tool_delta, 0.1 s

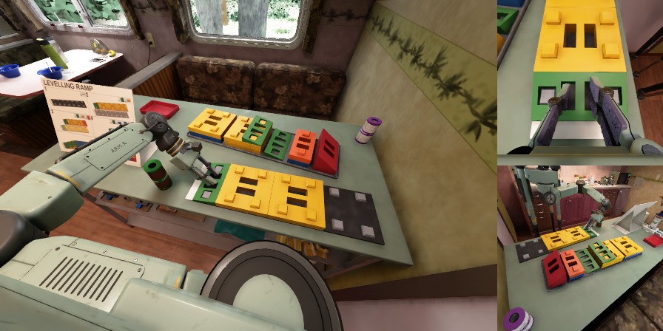R -136 493 362, 60 78 -15, -24 0 -97, 32. Base. Head 14 50. Camera 543, 0 77 64, 100 0 0

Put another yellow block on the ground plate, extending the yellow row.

R516494489494499508500 B500500500
